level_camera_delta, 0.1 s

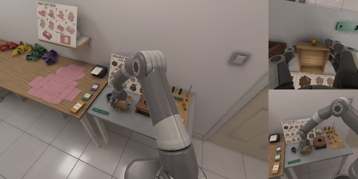R -107 842 596, 0 100 0, -96 0 29, 107, tips 0 -65 176, 30 47 179, 0 65 178, -30 64 178. Base. Camera 900, 0 74 67, 100 0 0

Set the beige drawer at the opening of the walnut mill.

R505486460500502500485t500524499i500499500m500479500r500480500 B500500500
